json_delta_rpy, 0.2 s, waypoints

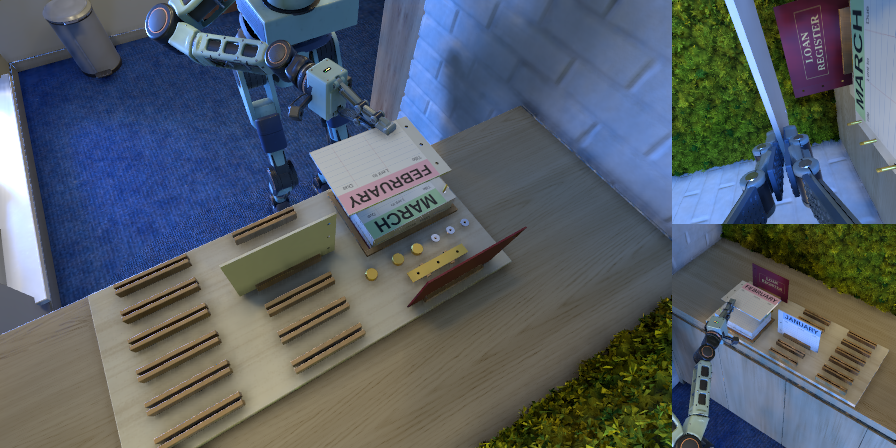R 531 -46 190, 96 29 1, 1 -1 -100, 3. Base. Camera 905 -379 687, -41 26 -87, 49 87 3

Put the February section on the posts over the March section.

{"arm": {"position": {"x": 0.7, "y": 22.0, "z": -43.0}, "rotation": {"roll": -0.2, "pitch": 0.1, "yaw": 0.6}, "grip": 0.00}, "base": {"forward": 0.1, "left": 0.0, "turn_left": 0.0}}
